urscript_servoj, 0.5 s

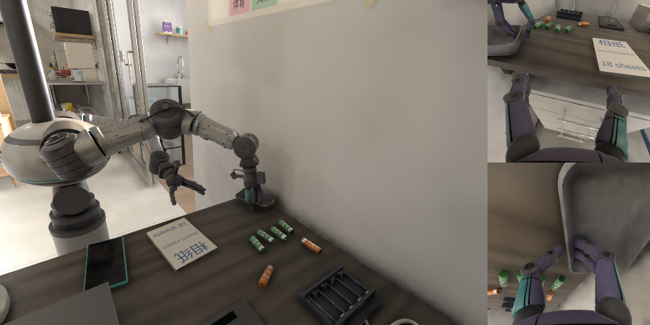R joints 110 -1 -55 63 -130 60 108, 417 -386 19, 8 -19 -98, 92 39 0, 10, tips 0 -11 96, 8 10 97, -8 10 97. L joints 87 -11 72 86 4 17 -1, 276 -255 26, 17 -93 -33, -98 -18 0, 83, tips 0 50 96, 8 -49 97, -8 -49 97. Torso joints 92. Camera 29 -843 381, 56 74 -37, 81 -59 4
servoj([1.9268, -0.0093, -0.9614, 1.1012, -2.2617, 1.0544, 1.8901]) # right
rq_move(224) # right
set_thumb([0.000, -0.011, 0.096]) # right
set_index([0.008, 0.010, 0.097]) # right
set_middle([-0.008, 0.010, 0.097]) # right
servoj([1.5100, -0.1837, 1.2484, 1.5072, 0.0736, 0.2977, -0.0137]) # left
rq_move(0) # left
set_thumb([0.000, 0.050, 0.096]) # left
set_index([0.008, -0.049, 0.097]) # left
set_middle([-0.008, -0.049, 0.097]) # left
set_torso([0.092])

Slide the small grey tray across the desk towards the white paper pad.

rq_move(255) # right
set_thumb([0.000, -0.003, 0.094]) # right
set_index([0.008, 0.002, 0.096]) # right
set_middle([-0.008, 0.002, 0.095]) # right
